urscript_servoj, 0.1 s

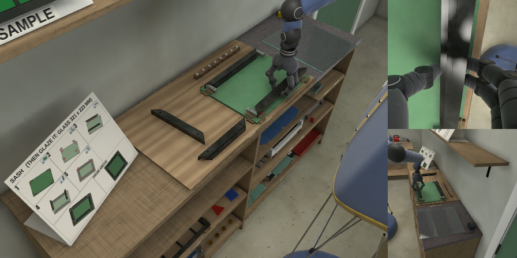R joints 93 69 -118 125 -69 -13 -27, 528 -426 64, 0 0 -100, -99 17 0, 32, tips 0 -28 176, 15 27 178, -15 27 178. Torso joints 830. Base. Camera 163 823 1124, 37 -58 -73, -84 -54 0
servoj([1.6299, 1.2092, -2.0519, 2.1828, -1.2065, -0.2269, -0.4770])
rq_move(201)
set_thumb([0.000, -0.028, 0.176])
set_index([0.015, 0.027, 0.178])
set_middle([-0.015, 0.027, 0.178])
set_torso([0.830])
set_base([0.000, 0.000, 0.0000])

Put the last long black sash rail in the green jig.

servoj([1.6297, 1.2049, -2.0499, 2.1804, -1.2075, -0.2251, -0.4749])
rq_move(226)
set_thumb([0.000, -0.005, 0.168])
set_index([0.015, 0.008, 0.172])
set_middle([-0.015, 0.008, 0.172])
set_base([0.000, 0.000, -0.0003])
